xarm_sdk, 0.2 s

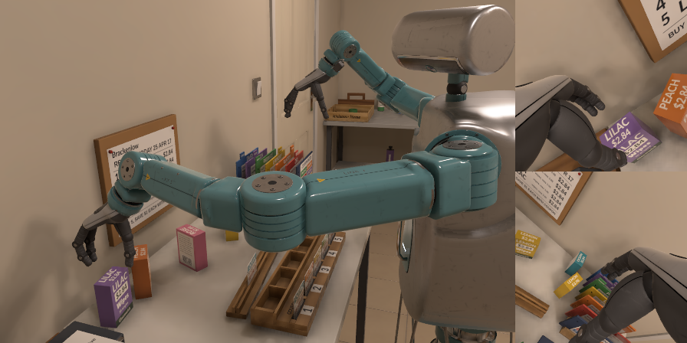R 457 -301 1176, 0 0 -100, 100 0 0, 96, tips 15 -12 123, 21 106 124, 4 106 125. L 697 335 987, 1 0 -100, -99 -15 -1, 68, tips 15 -5 124, 21 -88 126, 4 -88 125. Base. Camera 137 938 1406, 35 -89 -30, -93 -35 -3
right.set_servo_cartesian([457.3, -301.3, 1175.8, 180.0, 0.0, 90.0])
right.set_gripper_position(850)
right.move_thumb(15.0, -12.0, 123.1)
right.move_index(21.2, 105.6, 124.3)
right.move_middle(4.0, 106.3, 125.3)
left.set_servo_cartesian([697.2, 334.6, 987.2, -179.6, -0.2, -81.4])
left.set_gripper_position(599)
left.move_thumb(14.6, -5.3, 124.2)
left.move_index(20.8, -87.7, 125.7)
left.move_middle(3.8, -88.2, 125.1)
base.move(0.0, 0.0, 0.0)

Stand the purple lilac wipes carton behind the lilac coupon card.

right.set_servo_cartesian([457.8, -301.3, 1175.2, 180.0, 0.0, 90.0])
left.set_servo_cartesian([698.4, 335.8, 955.1, -179.9, -0.2, -81.4])
left.set_gripper_position(506)
left.move_thumb(14.6, -11.2, 124.2)
left.move_index(20.8, -84.2, 125.7)
left.move_middle(3.8, -83.7, 125.1)
base.move(-0.1, 0.0, 0.0)
